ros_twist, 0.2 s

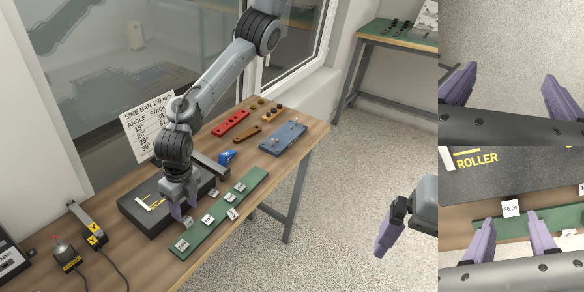R 434 -365 74, 1 3 -100, -98 21 0, 46. L 516 87 318, 0 0 -100, 0 100 0, 94. Base. Camera 809 -60 667, -69 -37 -63, -47 89 -1

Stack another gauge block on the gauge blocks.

right_twist: {linear: {x: 0.003, y: 0.002, z: -0.002}, angular: {x: 0.00, y: 0.00, z: 0.00}}
right_gripper: {position: 0.046}
left_twist: {linear: {x: 0.000, y: 0.000, z: 0.000}, angular: {x: 0.00, y: 0.00, z: 0.00}}
left_gripper: {position: 0.094}
cmd_vel: {linear: {x: 0.000, y: 0.000}, angular: {z: 0.00}}
